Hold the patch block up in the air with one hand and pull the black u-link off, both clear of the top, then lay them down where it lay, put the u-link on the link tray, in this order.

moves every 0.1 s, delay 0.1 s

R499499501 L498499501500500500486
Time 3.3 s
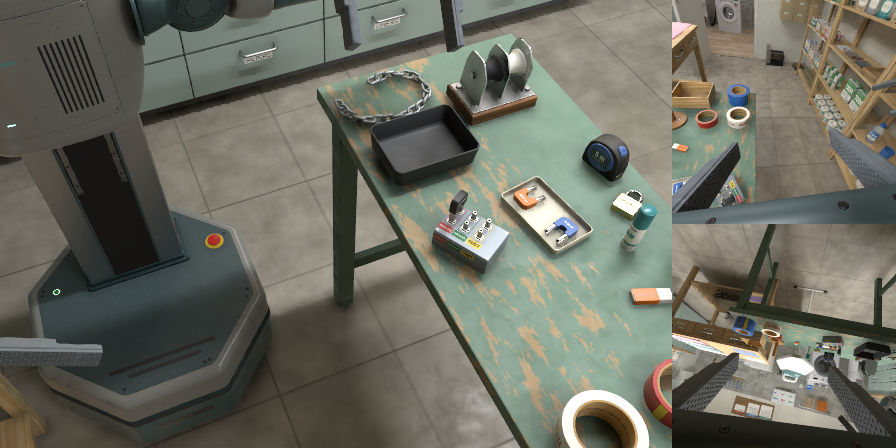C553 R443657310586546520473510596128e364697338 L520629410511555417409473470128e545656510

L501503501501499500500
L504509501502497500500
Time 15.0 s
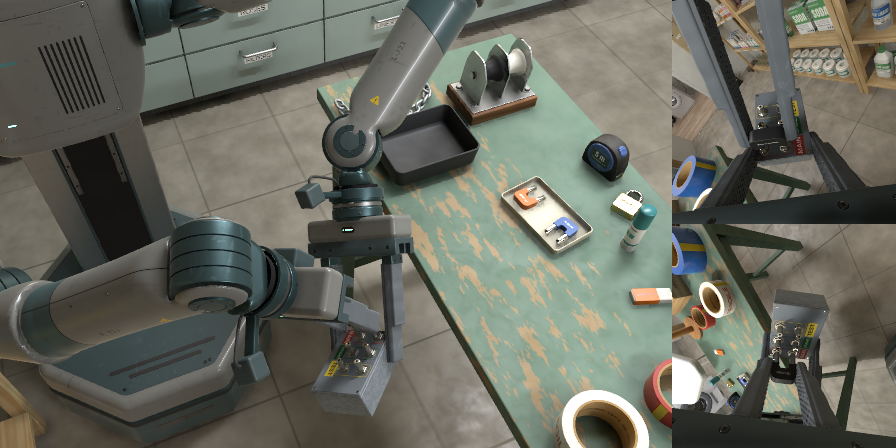C553 R506682348551583524415543531034e398668345 L508696342505558419418548530070e543609456

R493491505495497487500
R493491505495497485500
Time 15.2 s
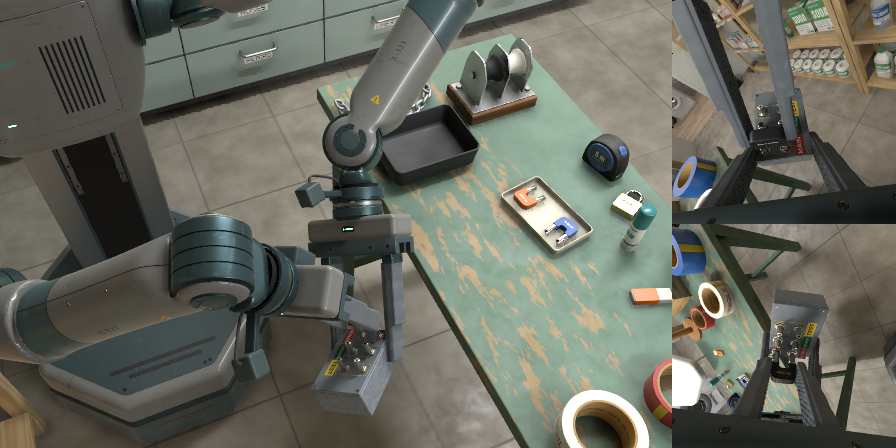C553 R506681348552583523416544531034e397667344 L508695342505558419418549530070e543609456

R494491504499498493500
R497494502503500504500
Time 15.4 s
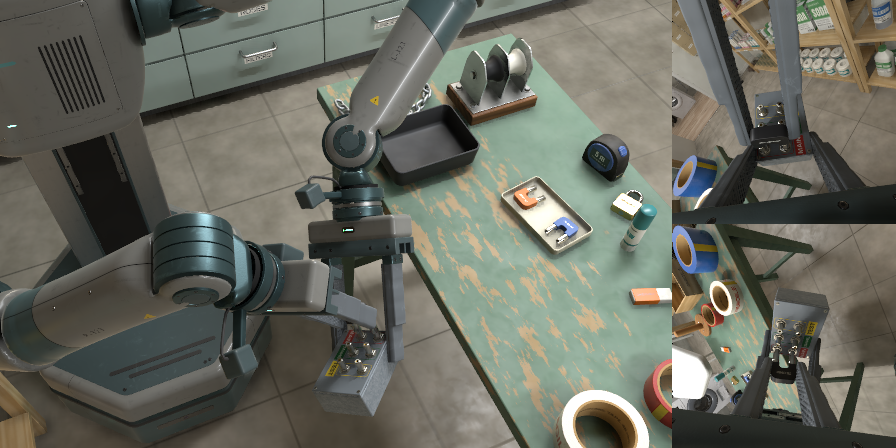C553 R505680349558579521420552528034e393671342 L509696342506559419418549530070e543609456

R500496501505501512500
R501497501506502514500
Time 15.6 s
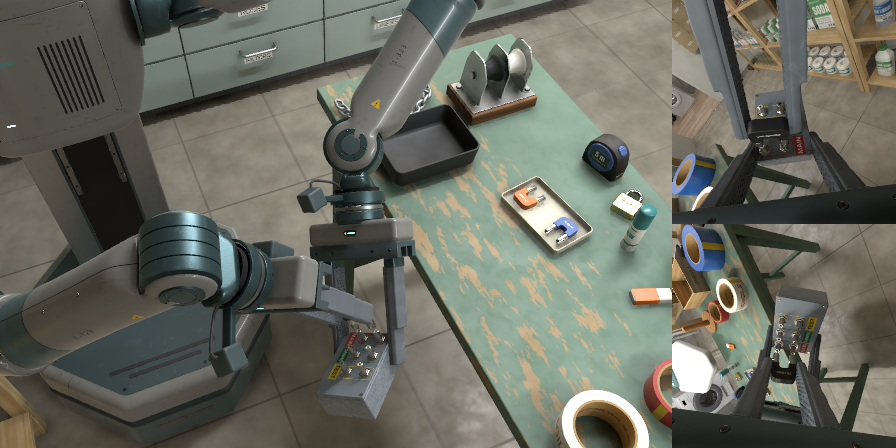C553 R504679349559578522420553528034e392671341 L509697341506559419418549530070e543609456

R499497502502501506500
R497498501498500496500
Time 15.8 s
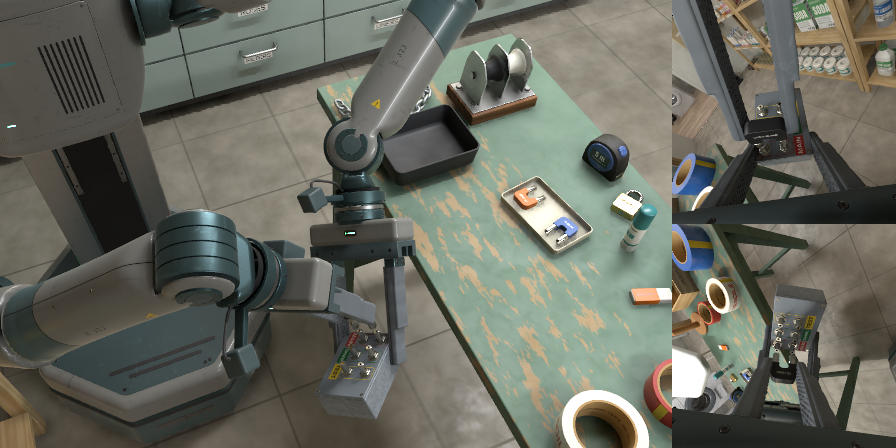C553 R505679349552582524416545531034e396666343 L509697342506559419418549529070e543609456

R495498501495499488500
R495498501495498487500
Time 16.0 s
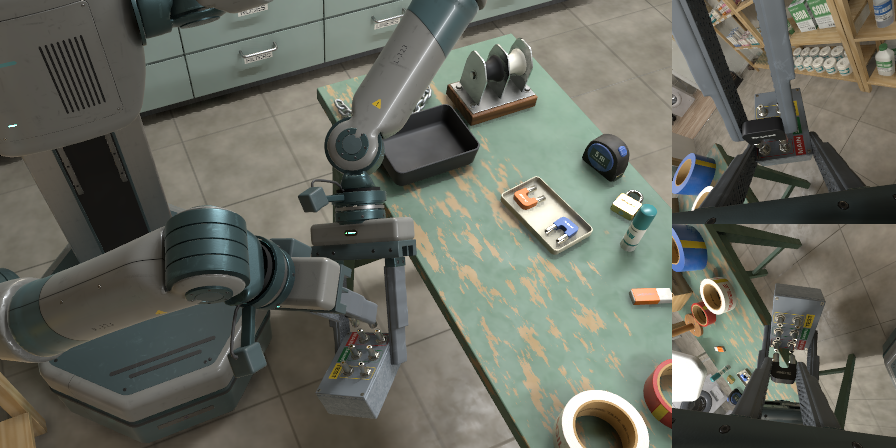C553 R505679349552582524416544531034e396666343 L509697342506559419418549530070e543609456

R497497502498499494500
R499497502501500502500
